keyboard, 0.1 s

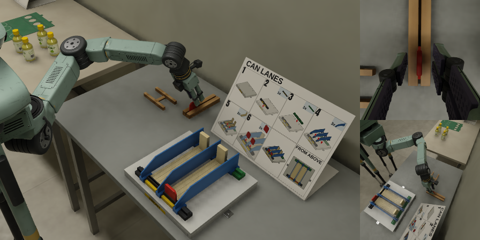R 61 889 1194, 32 91 28, 67 0 -74, 34. Base. Camera 966, 0 64 77, 100 -1 0

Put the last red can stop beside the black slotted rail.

> f7 s1
